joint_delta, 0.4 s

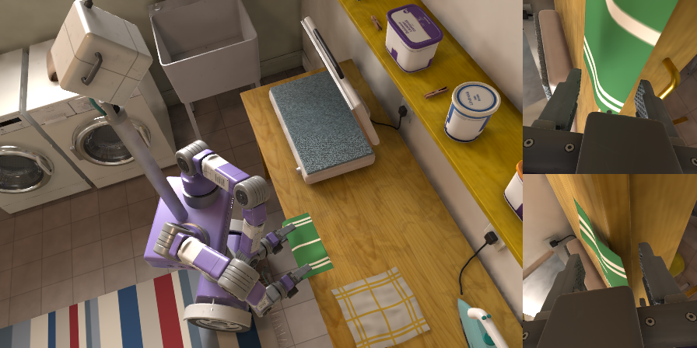R joints 18 56 -17 120 107 65 -86, 462 -157 6, 62 68 -38, -37 -18 -91, 62. L joints -36 83 10 106 -92 93 77, 390 10 0, 63 68 -38, -36 -18 -91, 62. Torso joints 203. Camera 555 -666 1529, -17 52 -84, 98 12 -13

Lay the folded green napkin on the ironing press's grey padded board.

R490465498521494491515500 L494460509527514505488500
